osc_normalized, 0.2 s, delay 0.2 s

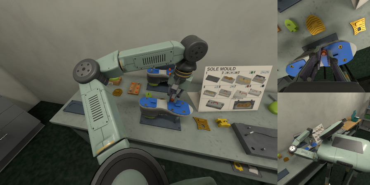R 510 -253 990, 0 0 -100, -73 -69 0, 17. Base. Head -12 45. Camera 236 -17 1350, 69 -15 -71, -21 -98 0

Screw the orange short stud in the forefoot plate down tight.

[0.000, 0.002, -0.003, -0.001, -0.006, 0.659, 0.47, 0.000, 0.000, 0.000, 0.000, 0.000]
